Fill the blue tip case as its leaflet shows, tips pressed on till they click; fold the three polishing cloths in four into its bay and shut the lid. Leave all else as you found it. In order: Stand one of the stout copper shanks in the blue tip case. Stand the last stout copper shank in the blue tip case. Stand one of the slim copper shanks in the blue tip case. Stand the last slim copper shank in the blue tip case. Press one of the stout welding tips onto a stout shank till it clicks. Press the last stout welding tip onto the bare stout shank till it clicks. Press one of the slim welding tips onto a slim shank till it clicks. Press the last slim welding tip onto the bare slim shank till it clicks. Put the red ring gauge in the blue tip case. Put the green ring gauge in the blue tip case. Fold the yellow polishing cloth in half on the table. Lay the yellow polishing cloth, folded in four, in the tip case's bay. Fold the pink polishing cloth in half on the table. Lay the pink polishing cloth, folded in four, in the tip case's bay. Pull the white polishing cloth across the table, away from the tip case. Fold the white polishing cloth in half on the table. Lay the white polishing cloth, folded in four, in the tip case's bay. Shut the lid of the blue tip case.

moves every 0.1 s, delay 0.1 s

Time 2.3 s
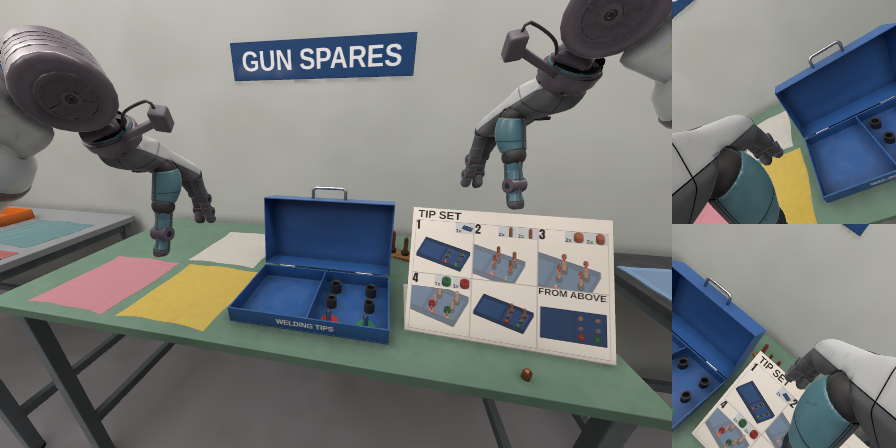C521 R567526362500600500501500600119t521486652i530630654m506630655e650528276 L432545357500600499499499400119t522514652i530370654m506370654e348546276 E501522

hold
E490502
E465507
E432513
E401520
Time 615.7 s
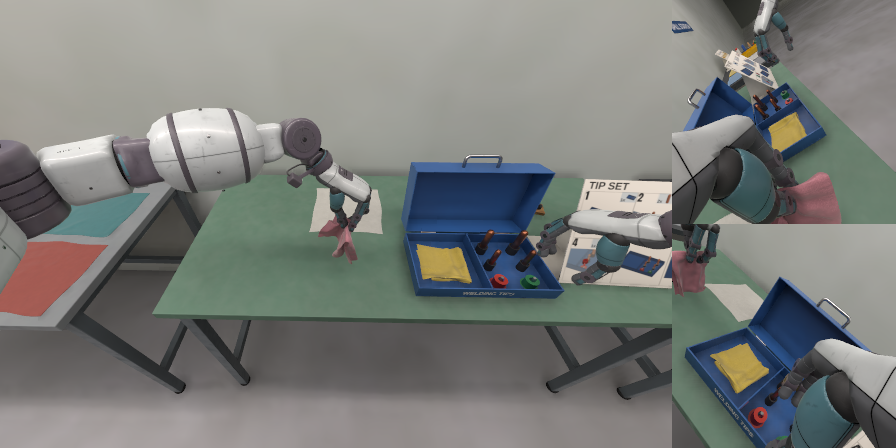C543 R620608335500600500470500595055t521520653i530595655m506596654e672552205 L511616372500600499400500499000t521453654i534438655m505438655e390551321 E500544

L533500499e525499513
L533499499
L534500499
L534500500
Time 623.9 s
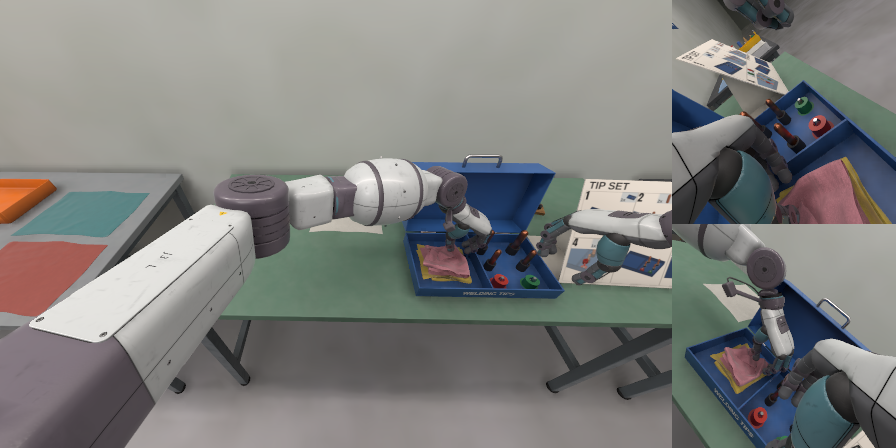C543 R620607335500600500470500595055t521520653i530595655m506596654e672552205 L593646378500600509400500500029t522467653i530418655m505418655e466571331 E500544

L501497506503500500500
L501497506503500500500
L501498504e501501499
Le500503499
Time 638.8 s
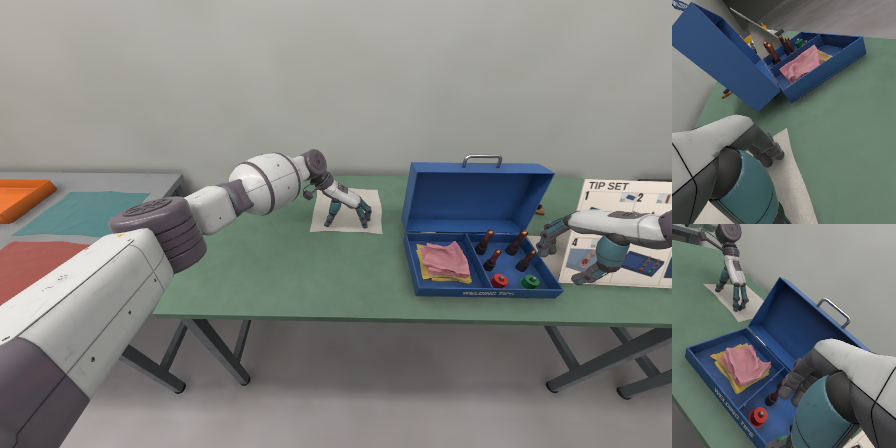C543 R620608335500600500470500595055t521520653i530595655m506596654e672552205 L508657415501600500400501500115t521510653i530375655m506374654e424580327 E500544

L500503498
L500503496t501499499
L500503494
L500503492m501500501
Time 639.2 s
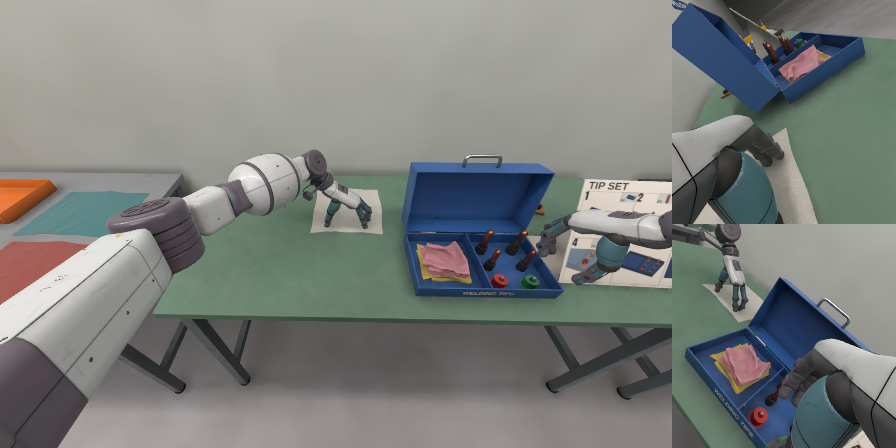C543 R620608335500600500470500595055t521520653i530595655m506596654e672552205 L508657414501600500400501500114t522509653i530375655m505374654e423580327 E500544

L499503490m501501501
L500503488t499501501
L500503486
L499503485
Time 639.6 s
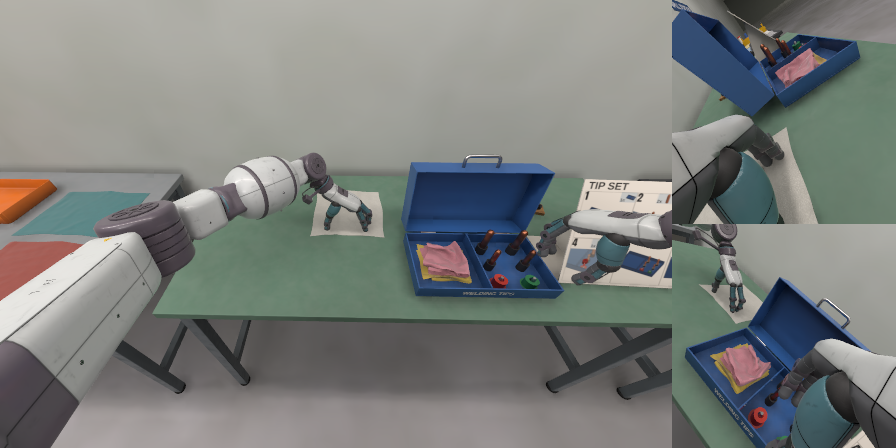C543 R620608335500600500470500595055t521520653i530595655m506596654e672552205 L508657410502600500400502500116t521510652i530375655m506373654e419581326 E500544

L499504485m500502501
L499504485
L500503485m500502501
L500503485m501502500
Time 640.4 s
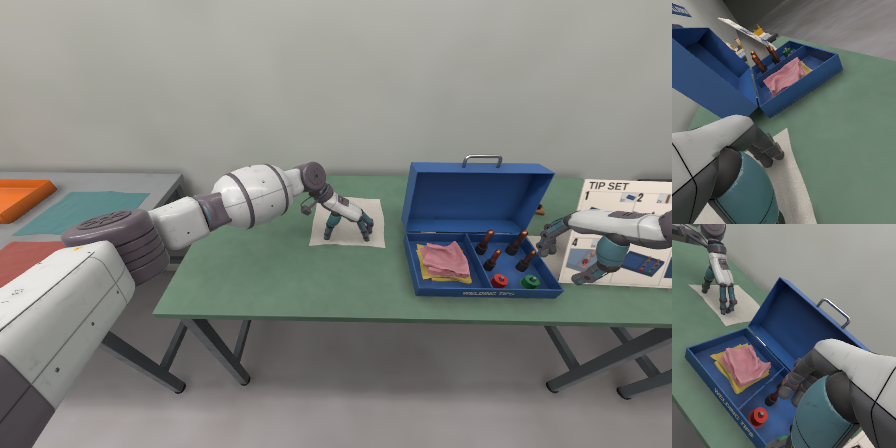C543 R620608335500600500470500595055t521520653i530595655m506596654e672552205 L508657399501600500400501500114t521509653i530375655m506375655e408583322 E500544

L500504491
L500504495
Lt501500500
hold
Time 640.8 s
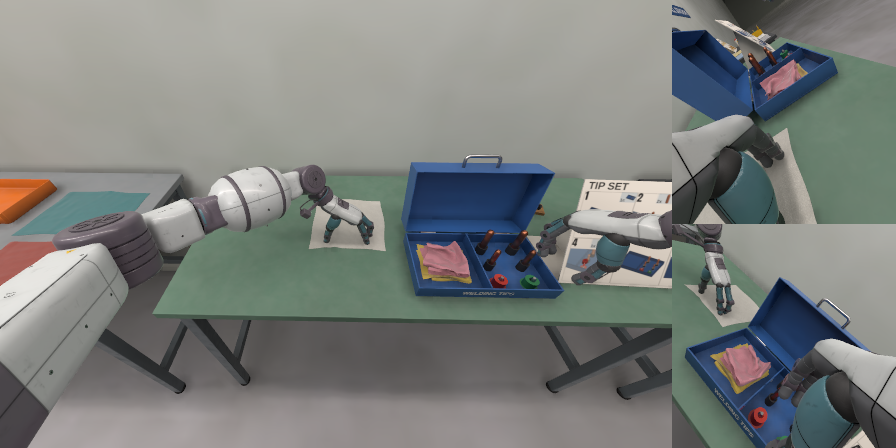C543 R620608335500600500470500595055t521520653i530595655m506596654e672552205 L508657396501600500400501500114t521510653i530375655m506375655e406583320 E500544

Lt501499500
hold
L499503498t501498500
L499503497m500500501
L500503495t501497501m499500500
L500503493t501496501
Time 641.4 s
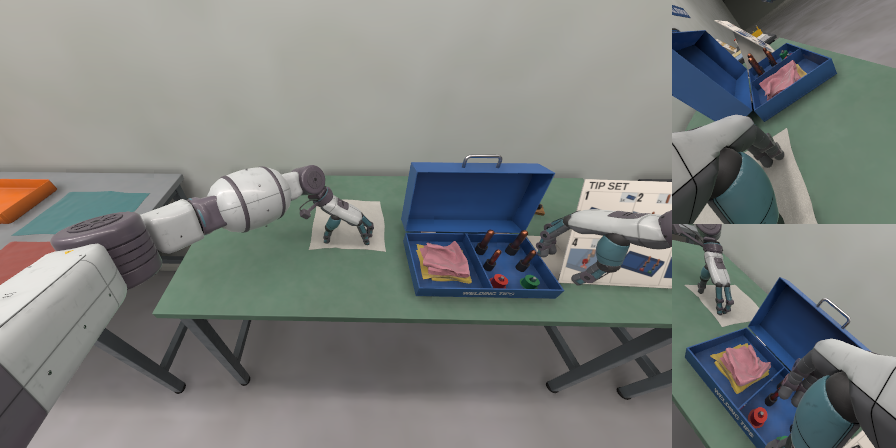C543 R620608335500600500470500595055t521520653i530595655m506596654e672552205 L508657395501600500400501500113t522508653i530375655m506374655e405583320 E500544

L500503490
L500503488m501500500
L500503486
L499503484
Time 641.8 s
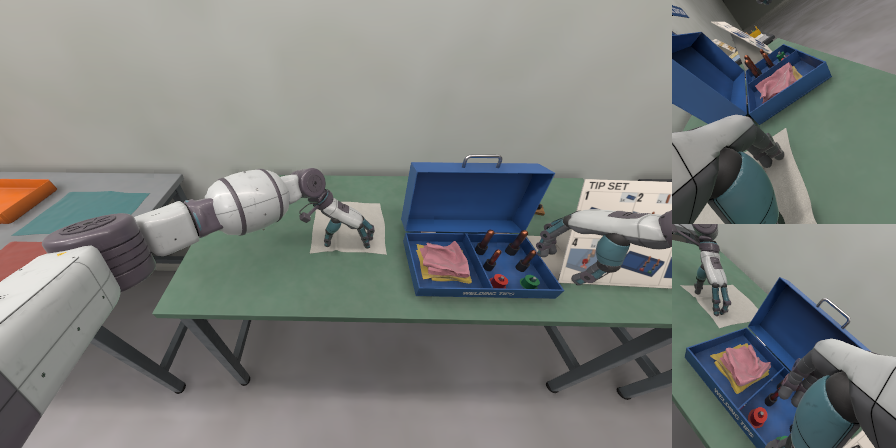C543 R620608335500600500470500595055t521520653i530595655m506596654e672552205 L508657391501600500400501500111t522506653i530375655m505374654e403583319 E500544

L499503482
L499503482
L500503482m501501501
L500503482
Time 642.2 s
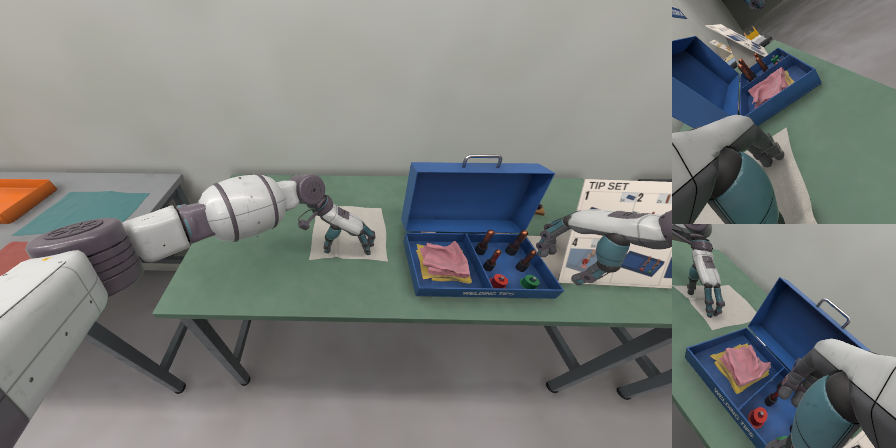C543 R620608335500600500470500595055t521520653i530595655m506596654e672552205 L508657384501600500400501500111t522505653i530375655m506374654e398584317 E500544

L500503481
L499504481
L499504481
L500504482m500502500
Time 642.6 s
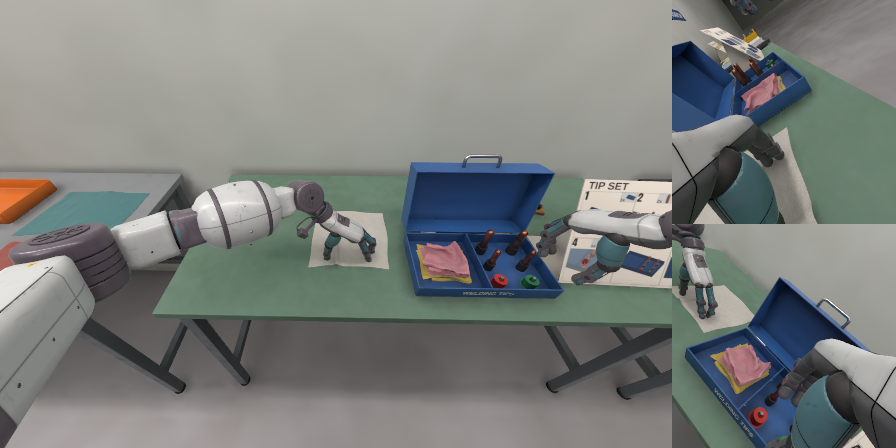C543 R620608335500600500470500595055t521520653i530595655m506596654e672552205 L508657377501600500400501500110t522505653i530375655m506374655e394584314 E500544

L500504482
L499504482
L499503481500500500500
L500503481
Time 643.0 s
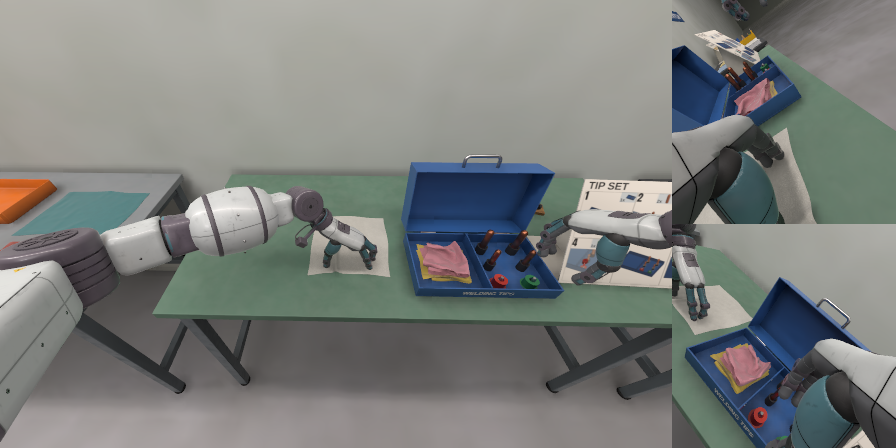C543 R620608335500600500470500595055t521520653i530595655m506596654e672552205 L508657369501600500400501500110t522505653i530375655m506375654e390585312 E500544

L500503482
L500503482
L500503482t502499500m500500501
L500503484
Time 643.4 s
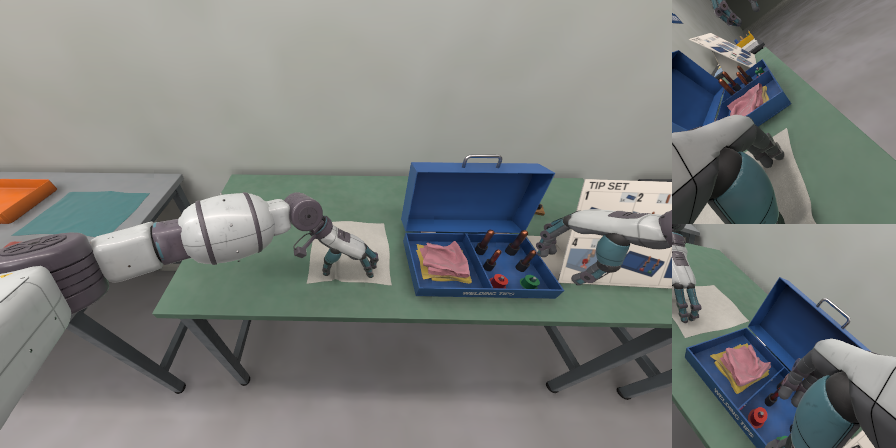C543 R620608335500600500470500595055t521520653i530595655m506596654e672552205 L508657362501600501400501500110t522505653i530375655m506375654e386585309 E500544

L499503486
L499504489m500500499
L499504491
L500503494
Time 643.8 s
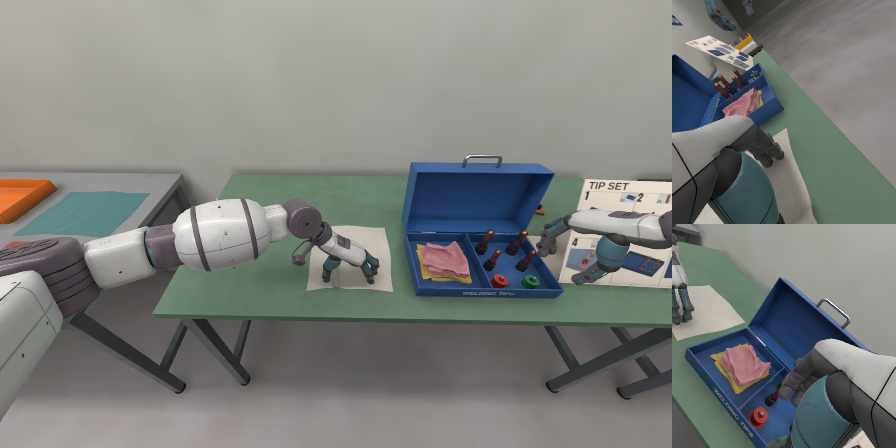C543 R620608335500600500470500595055t521520653i530595655m506596654e672552205 L508657357501600501400501500110t522505653i530375655m506375654e384586307 E500544

L500503496t501499501
Lm500500501
hold
hold
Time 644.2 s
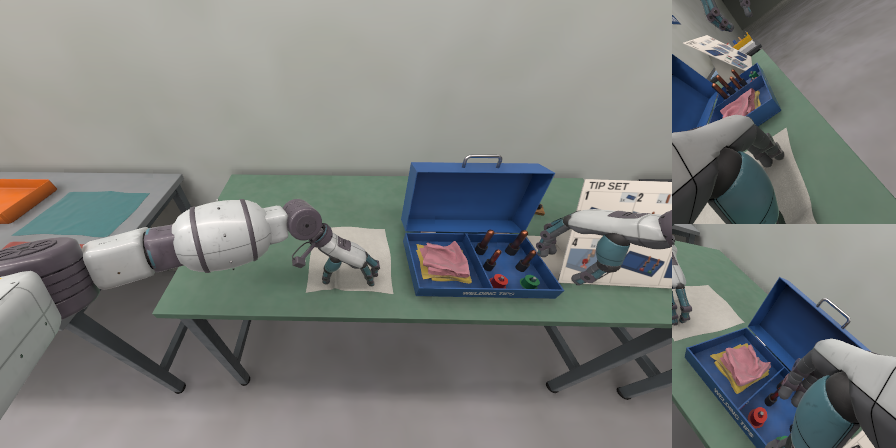C543 R620608335500600500470500595055t521520653i530595655m506596654e672552205 L508657356501600500400501500110t522505654i530375655m506374655e383586307 E500544

hold
L500500499
L500497499t501500500
L500493500
L500490500t499503500
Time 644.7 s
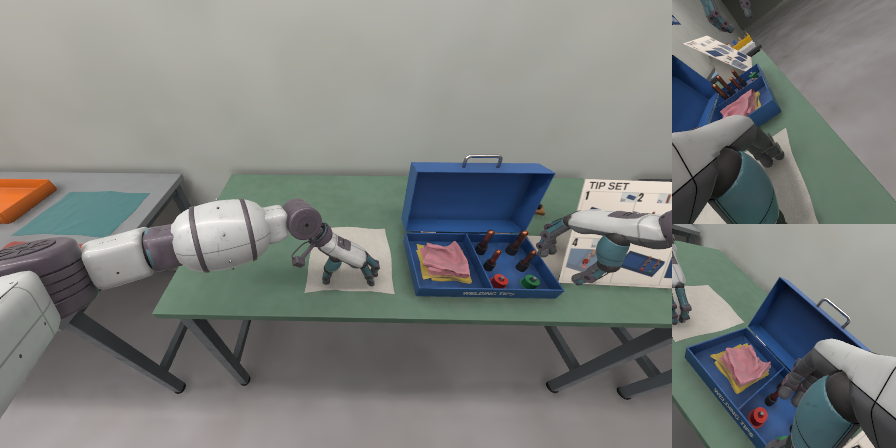C543 R620608335500600500470500595055t521520653i530595655m506596654e672552205 L508656355501600500400501500110t523504654i530375655m506374655e383585307 E500544

L500493500t499505500
hold
hold
hold
R497501501 L499498501500499500500t500497500i500502500m500503500
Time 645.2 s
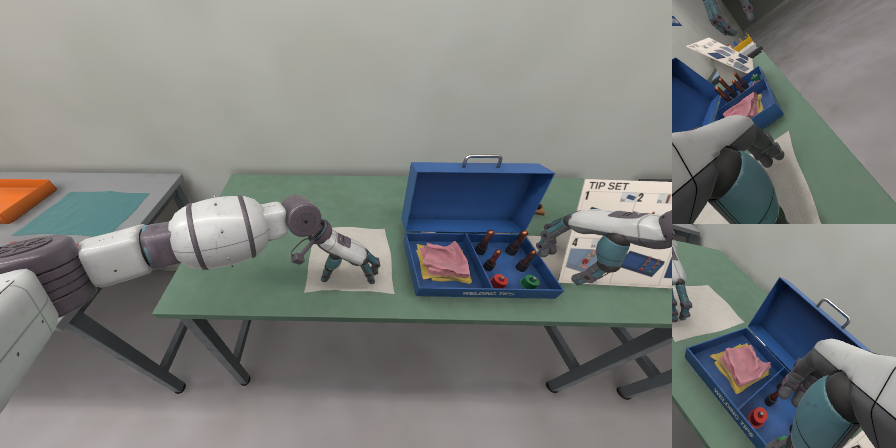C543 R620608335500600500470500595055t521520653i530595655m506596654e672552205 L508654355501600500400501500114t522509653i530375655m506374655e383584307 E500544

R492501502 L497496502500498500500t500494500i500506500m500506500
R484502505 L495492504500495500500t499491500i500509500m500509500
R478503507 L493489506500492500500t499490500i500510500m500510500
R472503509500501500500 L491486507500491500500t500489500i500510500m500511500
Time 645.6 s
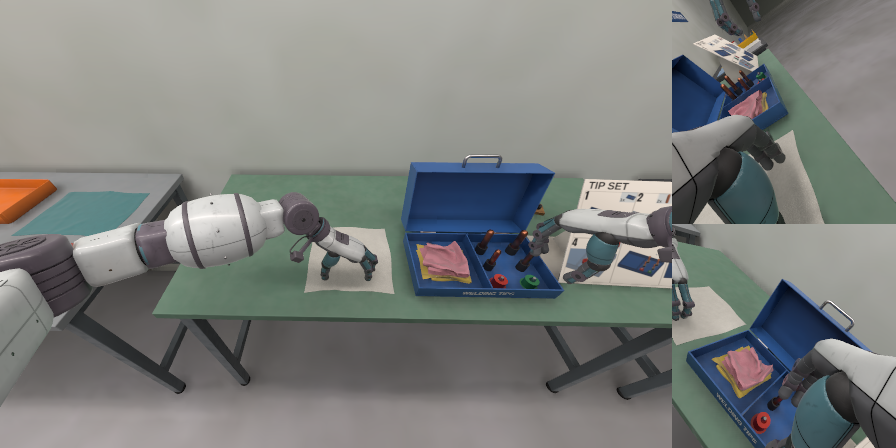C543 R616608337500600500470500595055t521520653i530595655m506596654e672551207 L506652356501600500400501494098t522501654i530383655m506382655e382584307 E500544

R469504509500502500500 L490486507500490501500t500490500i500510500m500511500
R467504509 L490488508500488501500t500490500i500510500m500511500
R467504510500501500500 L491491508500488500500t500490500i500510500m500511500e490492497
R467505510500501500500 L492495507500488500500t500491500i500510500m500506500e491494496
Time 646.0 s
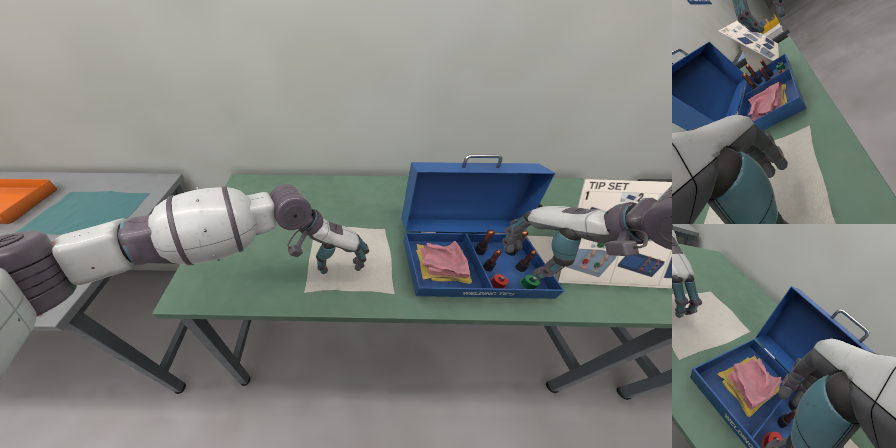C543 R603610340500600500472500596055t521520653i530595655m506596654e673545218 L502646360500600500402500478073t521489654i530396655m506396655e378580305 E500544

R467505510500502500500 L491497507500488500500t500493500i500504500m500505500e492497495
R467504510 L491497507500488500500t500498500i500504500m500504500
R467504510500501500500 L492498506500488500500t500498500
R467504510501501500500 L493498506500488500500i500504499
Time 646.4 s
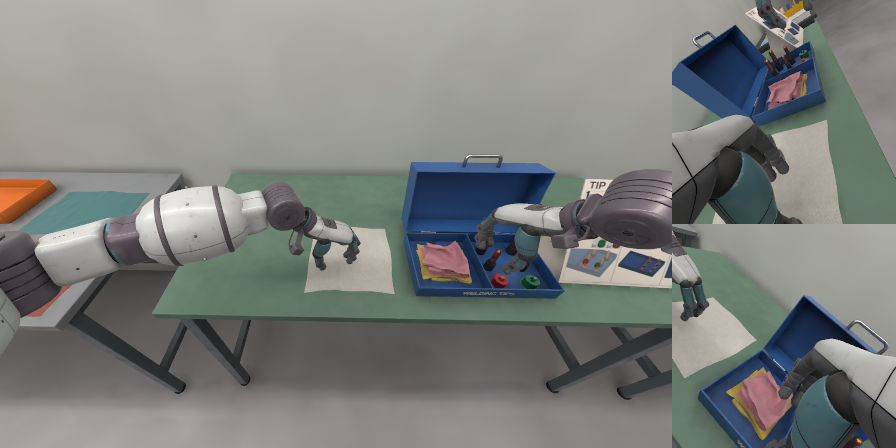C543 R589612344500600499474501596055t521520653i530595655m506596654e672539232 L499644362500600499408500461058t521481654i530403655m506403655e374578303 E500544

R468505511501502500500 L492498506500488500500t500492499i500507499m500503499
R469507512500502500500 L492498506500488500500t500499500i500499500m500501500
R469509513500502500500 L492498507501488500500i500498500
R470510514500502500500 L492498508501488500500t500503500m500499500
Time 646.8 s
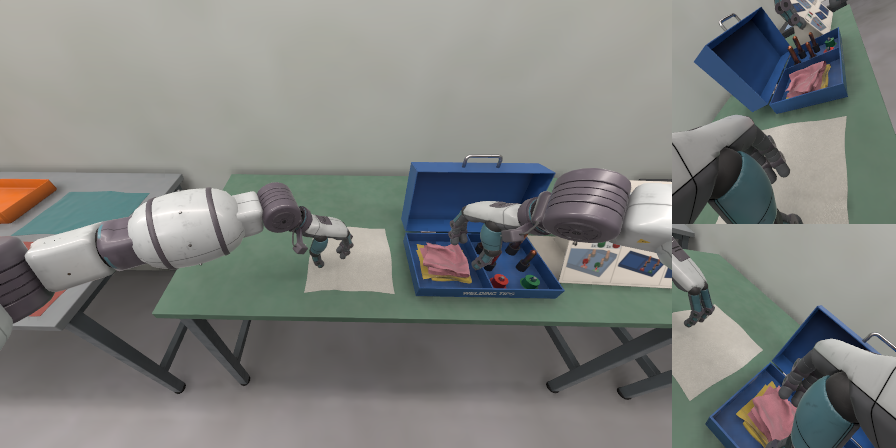C543 R575614349500600500476500597055t521520653i530595655m506596654e669535249 L496643365500600499416499446051t521477653i530407655m506405655e372579301 E500544

R470510514 L492499507500488500500i500499500
R470510514501502500500e482494541 L492499506500488500500
R470511514501502500500e481495540 L493498506500488500500
R471511514500502500500e481497538 L492497507501488500500
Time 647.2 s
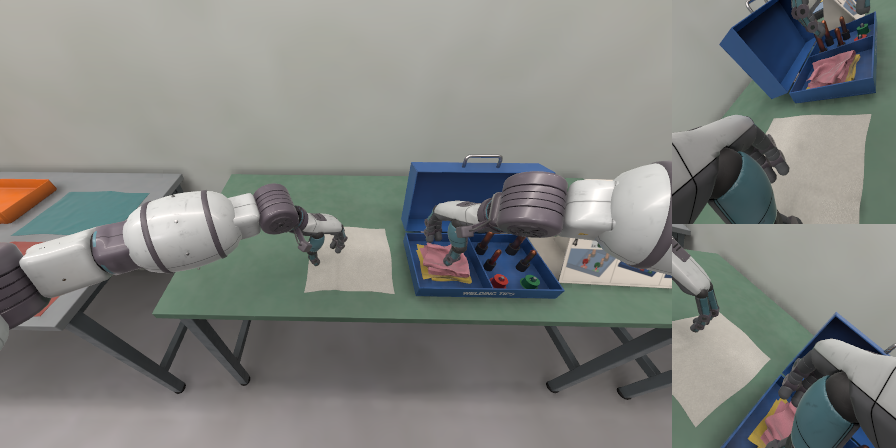C543 R562619355501600500479500598055t521520653i530595655m506596654e662532266 L492643368500600499427500431055t521480653i530404655m506404654e371581299 E500544

R471511514500502500500e480500537 L492499507501488500500
R471511514500502500500e479502536 L492501506500488500500e499502499
R470510515501502500500e479501534 L493499507500488500500
R472511515501502500500 L494500507500488500500
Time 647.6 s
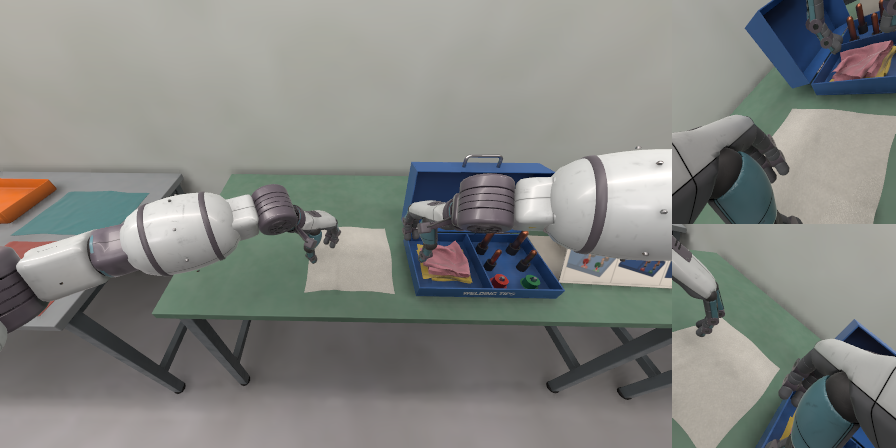C543 R550623361501600499482501598055t521520653i530595655m506596654e654532282 L489642371500600500441500419055t521480653i530404655m506404654e370582298 E500544

R473513514500502500500 L496503507500488500500
R476514515500502501500 L497503509500488500500
R480518515501502500500 L498506509500488501500
R487523516501502500500 L499508509500488501500
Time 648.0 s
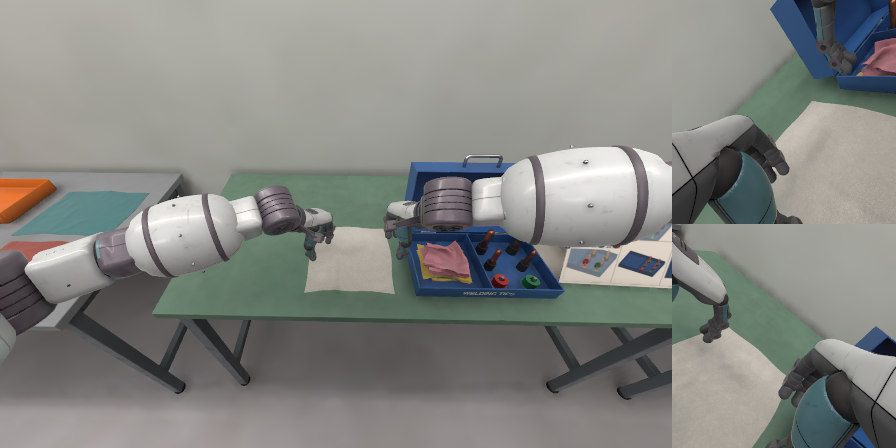C543 R539629367500600499485501599055t521520653i530595655m506596654e644533296 L487643374501600499456499410055t521480653i530404655m506404654e372584298 E500544

R492526517e484512517 L499508509501488500500
R495528517501501500500e485512515 L499509509501488500500
R496528517501502500500 L500509509500488500500
R496526516 L500508508500489501500
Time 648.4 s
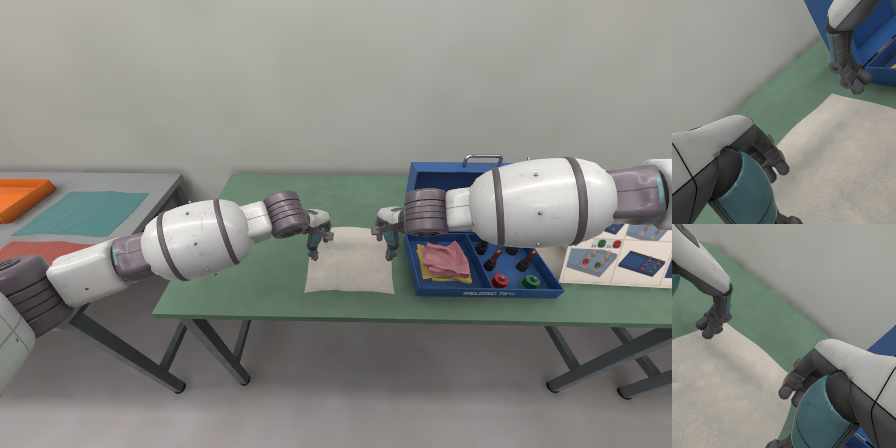C543 R535642375501600500488500599055t521520653i530595655m506596654e635540305 L487647379501600499475500403055t521480653i530404655m506404654e377589300 E500544

R497523514 L499508507500491501500
R498516509 L500505505501494500500
R499510505 L500503503501496500500
R499504502
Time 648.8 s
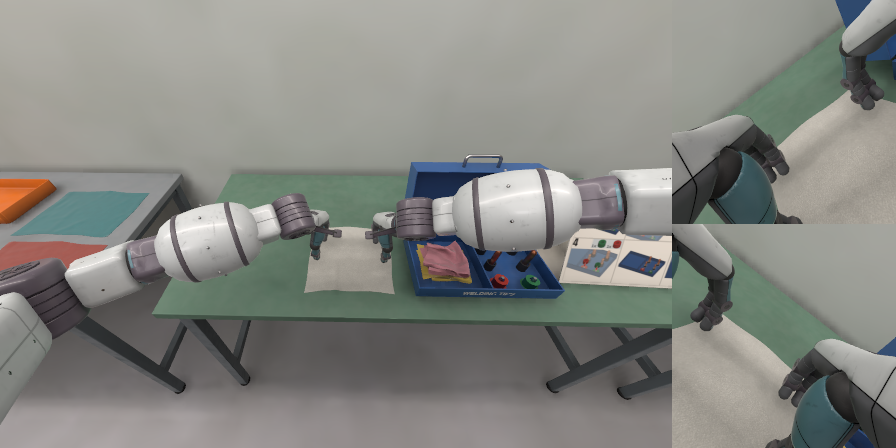C543 R534649380501600500488500599055t521520653i530595655m506596654e632545308 L486650381501600500485500401055t521480653i530404655m506404654e380592300 E500544

R500501501500501500500 L500500500
hold
hold
R500501500 L500501500
R500502500 L500502500
